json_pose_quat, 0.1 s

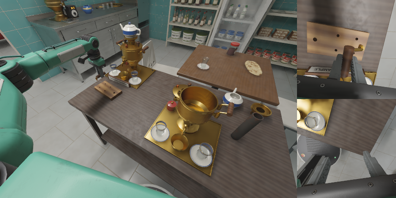R 334 -324 1034, 0 0 -100, 25 -97 0, 70. L 688 502 849, 0 1 -100, 39 92 1, 19. Base. Head 15 46. Camera 132 21 1306, 67 18 -72, 26 -96 0
{"right": {"position": [0.334, -0.324, 1.034], "rotation": [0.002, 0.992, 0.128, 0.002], "gripper": 0.070}, "left": {"position": [0.688, 0.502, 0.849], "rotation": [0.000, 0.199, 0.980, 0.004], "gripper": 0.019}, "base": [0.000, 0.000, 0.000], "head": [0.266, 0.800]}

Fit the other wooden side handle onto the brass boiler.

{"right": {"position": [0.334, -0.324, 1.059]}, "left": {"position": [0.688, 0.502, 0.875], "gripper": 0.008}}
